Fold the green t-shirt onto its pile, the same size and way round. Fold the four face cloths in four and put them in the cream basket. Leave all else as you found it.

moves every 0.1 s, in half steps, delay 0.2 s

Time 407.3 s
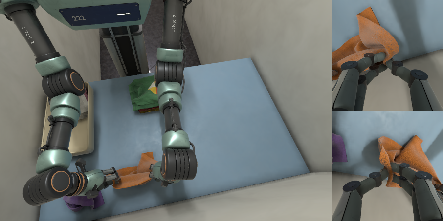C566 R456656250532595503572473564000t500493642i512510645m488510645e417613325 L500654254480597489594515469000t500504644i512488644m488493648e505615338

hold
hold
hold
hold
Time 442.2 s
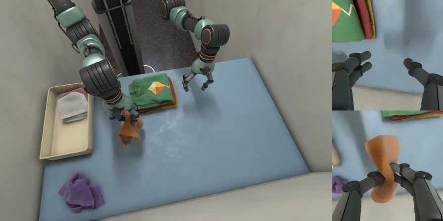C566 R465638302507599491599494516006t500489644i512510645m488513645e426607373 L534651343486596474599516505061t500539646i512462647m488462647e509616428

B526493436
B529492430
B528492431
B527493434
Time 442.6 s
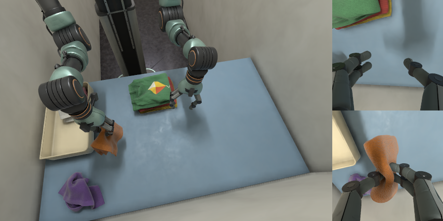C566 R441639288506599490600494500005t500489644i512510645m488513645e416607367 L517651318482596477598516489061t500539646i512462647m488462647e506615409

B523494444
B517496456
B510497472
B504499489
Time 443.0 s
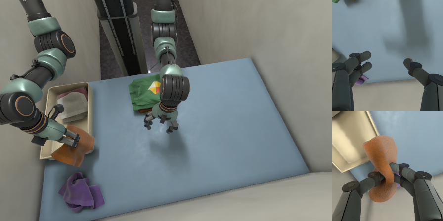C566 R414639280504599489598494482005t500489644i512510645m488512645e402607361 L493651295478596481594516471061t500539646i512462647m488462647e499616386

hold
hold
hold
hold
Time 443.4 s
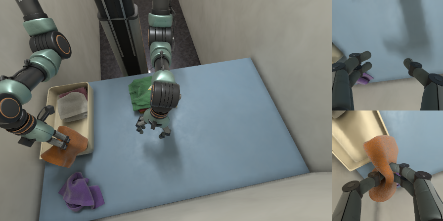C566 R408638280504599489598494479005t500489644i512510645m488512645e398607361 L488651292478596481593516468061t500539646i512462647m488462647e496616380

hold
hold
hold
hold
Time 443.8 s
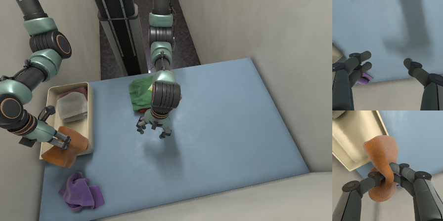C566 R409639279504599489598494479005t500489644i512510645m488512645e399607360 L488651292477596481593516468061t500539646i512462647m488462647e496616380

hold
hold
hold
hold
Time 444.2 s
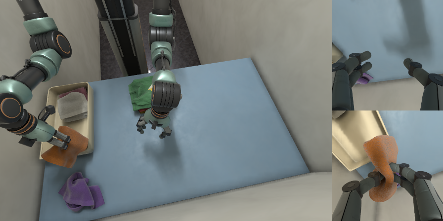C566 R409639279503599489598494479005t500489644i512510645m488512645e399607361 L488651292477596481593516468061t500539646i512462647m488462647e496616380

R492498493499516497500
R485498485498532495500
R484500480499540493500
R482500479499540493500
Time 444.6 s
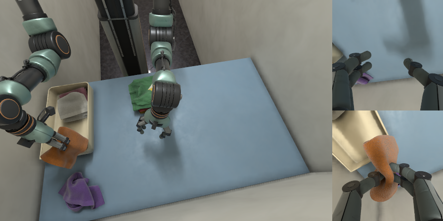C566 R408639278504599489596493472005t500489644i512510645m488512645e398607360 L488651292477596481593516468061t500539646i512462647m488462647e496616380

R483498481497540494500
R483498481497540494500
R483498481499540493500t500525485
R484500480499538493500
